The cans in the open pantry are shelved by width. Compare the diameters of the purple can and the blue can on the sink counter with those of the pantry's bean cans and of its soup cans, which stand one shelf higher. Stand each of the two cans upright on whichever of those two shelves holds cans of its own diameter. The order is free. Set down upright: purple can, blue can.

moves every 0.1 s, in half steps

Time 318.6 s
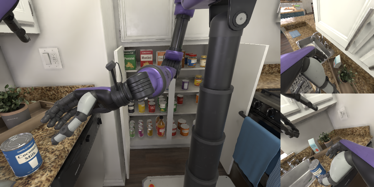C523 R421571349434547442434500575111t526514718i537650720m507651719r478651713l452655691e551550470 L386506361461579547539468587168t526519716i537318718m507317719r478316713l451319680e465438244

R495504495
R486510489
R477514481500498500500
R474516477500496500500
R469514470500494500500
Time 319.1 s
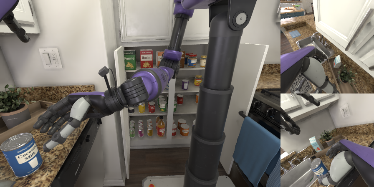C523 R415575345435547440432500574111t526514718i537650720m507651719r478651713l452655691e547549467 L386506361461579547539468587168t526519716i537318718m507317719r478316713l451319680e465438244

R467514467500494500500e448484476
R467512467e431478477
R471510470502498498500t500503500i500497500m500496501r500496500l500496500e424474482
R476506475i500496500e432476483
R483502481t500505500m500495500r500495500l500495500e444478485
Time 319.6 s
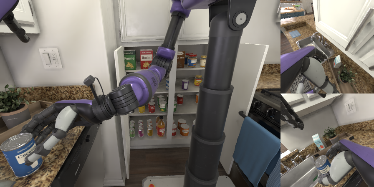C523 R407578336436546439431500572105t526516718i537647720m507647720r478647713l452651691e534545463 L386506361461579547539468587168t526519716i537318718m507317719r478316713l451319680e465438244

R490500488t500504500i500496500m500495500r500495500l500495500e453480489
R494498491t500504500i500496500m500495500e460482495
Rt500504500i500496500m500497500e470488496
Rt500506500r500499500
Rt500501500
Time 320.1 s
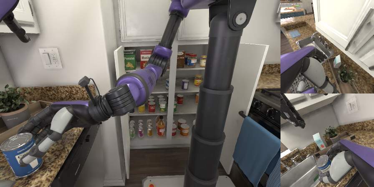C523 R405579335436547439431500572092t526524718i537642720m507642720r478643713l452646691e529542462 L386506361461579547539468587168t526519716i537318718m507317719r478316713l451319680e465438244

hold
hold
hold
Rt500508500i500492500m500491500r500492500l500492500
Rt500512500i500488500m500488500r500488500l500488500
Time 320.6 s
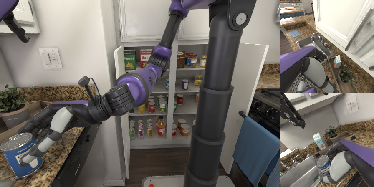C523 R405578335437547439431500572084t526527718i537637720m507636720r478638713l452640691e528542462 L386506361461579547539468587168t526519716i537318718m507317719r478316713l451319680e465438244

Rt500511500i500488500m500487500r500488500l500489500
Rt500510500i500488500m500489500r500488500l500489500
Rt500498500i500498500m500499500r500494500l500494500
Rt500508498i500496498m500499498r500497500
Rt501519497i500491498m500497498
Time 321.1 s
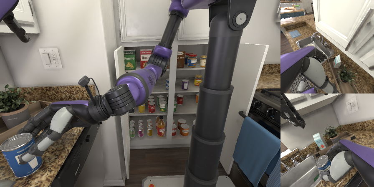C523 R405578335437547439431500572070t526533717i537629719m507629719r478625713l452628691e528542462 L386506361461579547539468587168t526519716i537318718m507317719r478316713l451319680e465438244

Rt501525495i499487497m500494498
R502498500
Rt502525495i499483497m500491498r500497500l500497500
hold
hold
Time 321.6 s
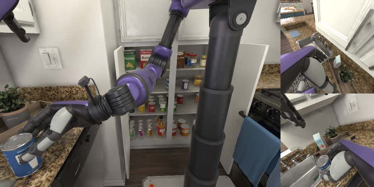C523 R405578335436547439431500572068t526535717i536629719m506629719r478622713l452626691e528542462 L386506361461579547539468587168t526519716i537318718m507317719r478316713l451319680e465438244

R502494502m501491498
R502488502e473488501
R504476501e467486504
R504464499e475488501
R510458500e484492501
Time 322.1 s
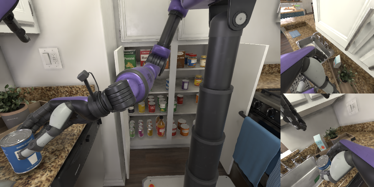C523 R405574335436547439431500572068t525535717i536629719m507629719r478622713l452625691e526541464 L386506361461579547539468586168t526519716i537318718m507317719r478316713l451319680e465438244

R509458504
R509466506
R507476505
R506484503
R504490501
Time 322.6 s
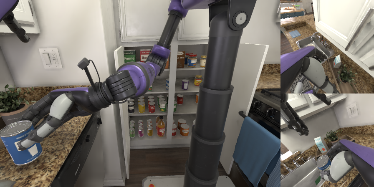C523 R407567337437548439431500572068t525535717i536629719m507629719r478622713l452625691e526542465 L386506361461579547539468587168t526519716i537318718m507317719r478316713l451319680e465438244

hold
hold
R513496508
R521496518
R533498529498502502500
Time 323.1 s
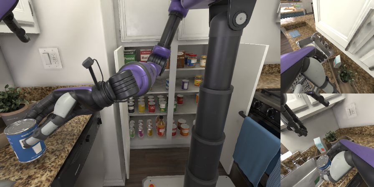C523 R409567339437547439431500572068t525535717i536629719m507629719r478622713l452625691e527542468 L386506360461579547539468586168t526519716i537318718m507317719r478316713l451319680e465438244

R540498536498504502500e511506527
R550502546500506502500e518508534
R559502552500504502500e527512542
R569504564500506502500t504524496e537514552
R576502573498506502500e542512559
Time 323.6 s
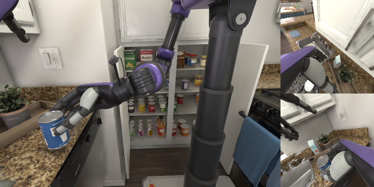C523 R425568355434547442434500575068t525535717i536629719m507629719r478622713l452625691e537546480 L386506361461579547539468586168t526519716i537318718m507317719r478316713l451319680e465438244

R579502578497508504500e545508561
R577506578500508502500
R575512575500508502500
R573518577500508502500
R571526578500508502500e544498559
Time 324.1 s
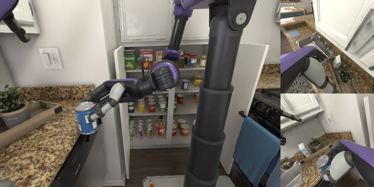C523 R445571376430547446439501579068t526535717i536629719m507629719r478622713l452625691e555548498 L386506361461579547539468586168t526519716i537318718m507317719r478316713l451319680e465438244

R568532582500510502500e538494558
R564540581500510502500e541492554
R562544579500510502500e541490551
R561548579502510500500e538490546
R561548579502512500500e537488542
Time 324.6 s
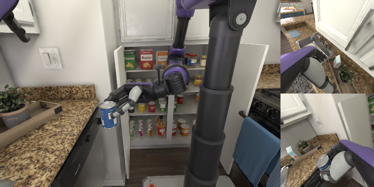C523 R462583399426546452446500584068t526535717i536629719m507628719r478622713l452625691e569546516 L386506361461579547539468586168t526519716i537318718m507317719r478316713l451319680e465438244

R559550578500512500500
R561550579500512500500
R561550579502514498500
R561550577502514498500e530488526
R561550575500514500500e526488523
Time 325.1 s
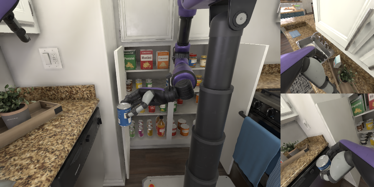C523 R478597421421546460455501589068t526535717i536629719m507628719r478622713l452625691e582541527 L386505361461579547539468587168t526519716i537318718m507317719r478316713l451319680e465438244

R561552575500516500500e529490518
R563550575502516498500e533492510
R564552573502516498500e531492508
R566552571502518498500e530494504
R566552571502518498500e529496499
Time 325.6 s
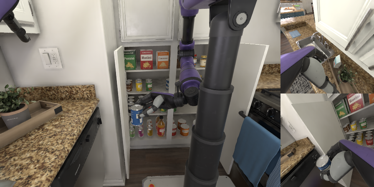C523 R495611441416545471468501595068t526535717i536629719m507628719r478622713l452625691e593537533 L386505361461579547539468587168t526519716i537318718m507317719r478316713l451319680e465438244

R564552571502518498500e529496497
R564552571500518498500e529496495
R564552571501520496500e528498493
R566552569503520496500e526500491
R567552567503520496500
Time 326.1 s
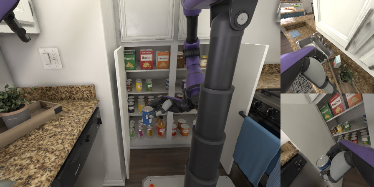C523 R512626462412545484483501598068t526535717i536629719m507628719r478622713l452625691e603535533 L386505361461579547539468587168t526519716i537318718m507317719r478316713l451319680e465438244

R567552567501520496500
R567550567501520496500t504525495m500491498
R569550568503520496500e523500486
R571548566503522496500e521502484
R571546566501522496500e524500482
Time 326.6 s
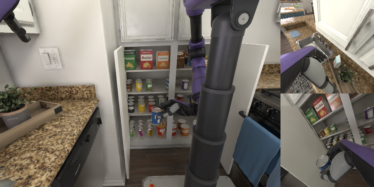C523 R531640481410544499500501600068t526535717i536629719m506628719r478622713l452625691e612535529 L386505361461579547539468587168t526519716i537318718m507317719r478316713l451319680e465438245

R571546564501522494500e526498482
R573546565501524494500e524500480
R575544565501524494500
R576542563501524496500
R578540563499524494500
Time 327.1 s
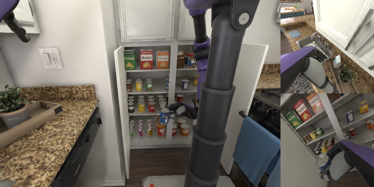C523 R551653500412544516519501598068t526535717i536629719m506628719r478622713l452625691e620535522 L386505361461579547539468587168t526519716i537318718m507317719r478316713l451319680e465438245

R578538563499526494500e518500481
R580536564501526494500e514502480
R578536563501526494500e516502479
R578536561499528494500e518500481
R580532562499528496500e516500481
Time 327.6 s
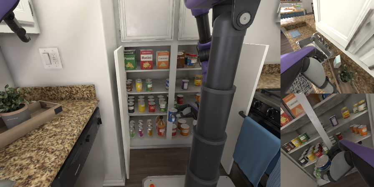C523 R572663518418545535540502592068t526535717i536629719m506628719r478622713l452625691e625535515 L386505361461579547539468587168t526519716i537318718m507317719r478316713l451319680e465438245

R582530562499528494500e515502483
R582530562499528494500e513500484
R580528564499528494500e510502488
R580528564499530494500e506500489
R580526564499530496500e505500493
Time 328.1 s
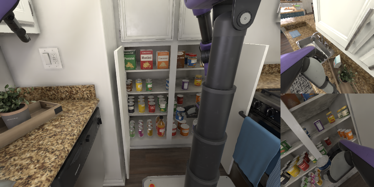C523 R594672537428545554561502579068t526535717i536629719m506628719r478622713l452625691e628536508 L386505361461579547539468587168t526519716i537318718m507317719r478316713l451319680e465439245

R579526566499530496500e505500497
R576526569497530493500e502500502
R572522571497528493500e501500506
R564518569497526495500e500500510
R553516563497522495500e499500514
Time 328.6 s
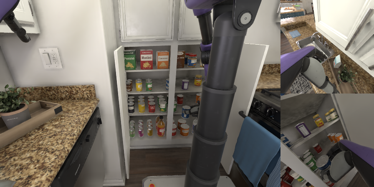C523 R614678556442545568577502564068t527535717i536629719m506628719r478622713l452625691e627537506 L386505361461579547539468587168t526519716i537318718m507317719r478316713l451319680e465439245

R541510554499520496500e497498516
R534506545499516496500e502496511
R524506533499512496500e507496505
R520502524498510498500e509496504
R510500510e507496505
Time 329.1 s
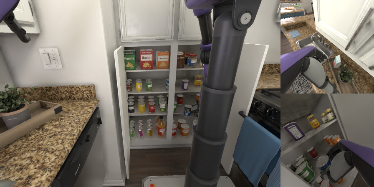C523 R621681567450546573583501556068t527535717i536629719m506628719r478622713l452625691e627537506 L386506361461579547539468587168t526519716i537318718m507317719r478316713l451319680e465439245

Re505496505
hold
hold
R506496509
R510496520500502498500t502525495
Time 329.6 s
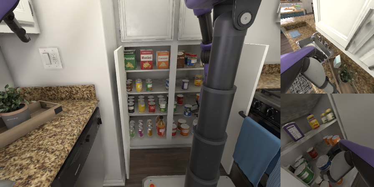C523 R622680568451547574584501555068t526535717i536629719m506628719r478622713l452625691e628537507 L386506361461579547539468587168t526519716i537318718m507317719r478316713l451319680e465439245

R514496535500504498500
R514496543500506500500
R512494555502508500500
R511494561500510498500e503496519
R507496560500510498500e501494518
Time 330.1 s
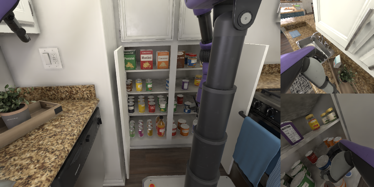C523 R626680583457547577587500549068t526535717i536629719m506628719r478622713l452625691e627536510 L386505361461579547539468587168t526519716i537318718m507317719r478316713l451319680e465439245

R508496554e496496520
R503498547e494498519
R504498542
R504500535
R505502529
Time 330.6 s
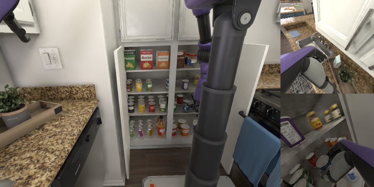C523 R626680595457547578588500548068t526535717i536629719m506628719r478622713l452625691e625536514 L386506361461579547539468587168t526519716i537318718m507317719r478316713l451319680e465439245

R502510523
R501514514
R499514504
R502512498
R501510496
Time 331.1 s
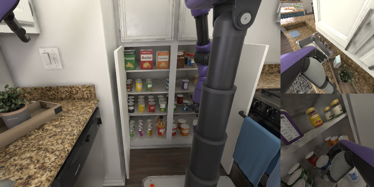C523 R626684598457546577587500549068t526535717i536629719m506628719r478622713l452625691e618540510 L386506361461579547539468587168t526519716i537318718m507317719r478316713l451319680e465439245

R502508498t502519497i500488499m500493499
Rt501506499i500496499m500498499
Rt499499500i500501500m500501500r500501500l500501500
Rt499498500i500502500m500502500r500503500l500503500
Rt499497500i500503500m500503500r500504500l500504500
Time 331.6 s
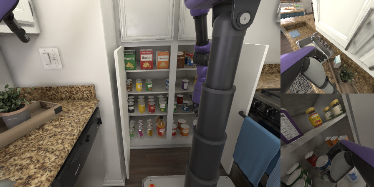C523 R626684598458547578588499548072t526532718i537631720m506630719r478624713l452628691e616541509 L386506361461579547539468587168t526519716i537318718m507317719r478316713l451319680e465439245

Rt499497500i500504500m500504500r500505500l500505500
Rt500489500i500511500m500511500r500517500l500517500
R500500498t500491500i500508500r500516500l500516500
hold
Rm501501500
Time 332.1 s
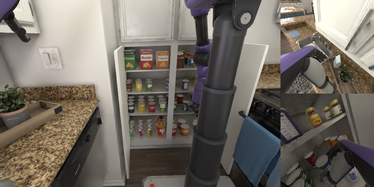C523 R626685598458547578588499547093t526522718i537641720m506641719r478642713l452645691e616541509 L386505361461579547539468587168t526519716i537318718m507317719r478316713l451319680e465439245

hold
hold
hold
R502500500
hold
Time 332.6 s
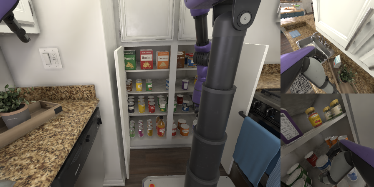C523 R626685598458547578588499548094t526522718i537641720m507641719r478642713l452646691e616541509 L386506361461579547539468587168t526519716i537318718m507317719r478316713l451319680e465439245

hold
hold
hold
R508500489
R513498476
R520496459
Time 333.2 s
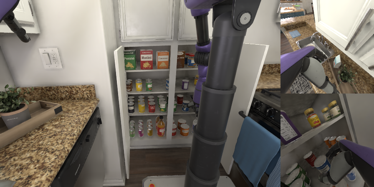C523 R628684594459547578588499547094t526522718i537641720m507641719r478642713l452646691e618541508 L386506361461579547539468587168t526519716i537318718m507317719r478316713l451319680e465439245

R524494450
R527492434e529492485
R527488424e534490484
R522484417e538488481
R516480417e536488480
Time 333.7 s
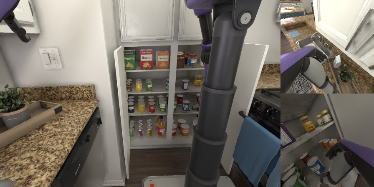C523 R635681574460548578589499546094t526522718i537641720m507641719r478642713l452646691e628537505 L386505361461579547539468587168t526519716i537318718m507317719r478316713l451319680e465439245

R508480426
R503482442
R500486459
R497488471
R497494483
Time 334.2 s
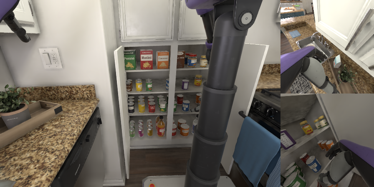C523 R635677561459548578588499547094t526522718i537641720m507641719r478642713l452646691e635534503 L386505361461579547539468587168t526519716i537318718m507317719r478316713l451319680e465439245

R499498494
hold
hold
hold
hold
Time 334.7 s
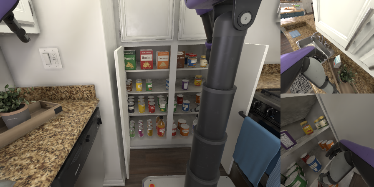C523 R635677561458547578588499548094t526522718i537641720m507641719r478642713l452646691e635534502 L386506361461579547539468587168t526519716i537318718m507317719r478316713l451319680e465439245

hold
hold
hold
hold
hold
hold
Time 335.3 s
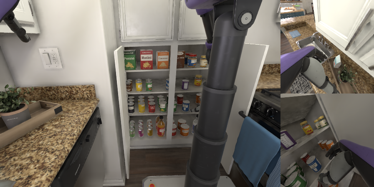C523 R635677561458547578588499548094t526522718i537641720m507641719r478642713l452646691e635534502 L386505361461579547539468587168t526519716i537318718m507317719r478316713l451319680e465439245

hold
hold
hold
hold
hold
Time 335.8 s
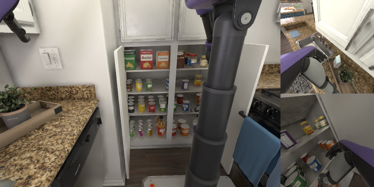C523 R635677561458547578588499548094t526522718i537641720m507641719r478642713l452646691e635534502 L386506361461579547539468587168t526519716i537318718m507317719r478316713l451319680e465439245

done
